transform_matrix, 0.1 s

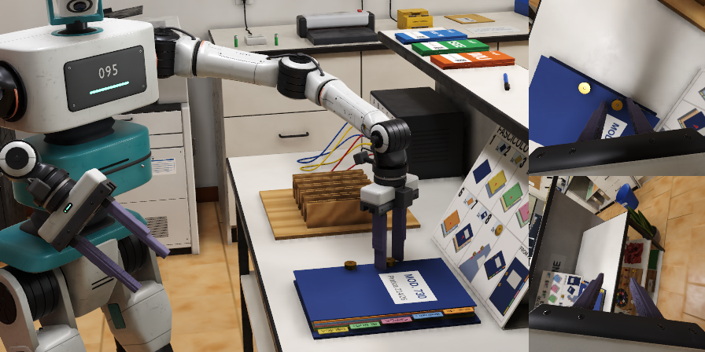R 494 -259 213, 70 31 -65, -45 -51 -73, 60. L 602 295 44, 0 0 -100, 12 99 0, 45. Base. Camera 1426 -1100 786, -60 73 -33, 78 62 -4
right matrix: 0.555 -0.454 0.697 0.494 -0.805 -0.506 0.311 -0.259 0.212 -0.733 -0.646 0.213; gripper: 0.060
left matrix: -0.992 0.124 -0.004 0.602 0.124 0.992 0.000 0.295 0.004 -0.001 -1.000 0.044; gripper: 0.045
base: 0.000 0.000 0.000

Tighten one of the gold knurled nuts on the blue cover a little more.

left matrix: -0.992 0.123 -0.005 0.602 0.123 0.992 0.000 0.295 0.005 0.000 -1.000 0.050
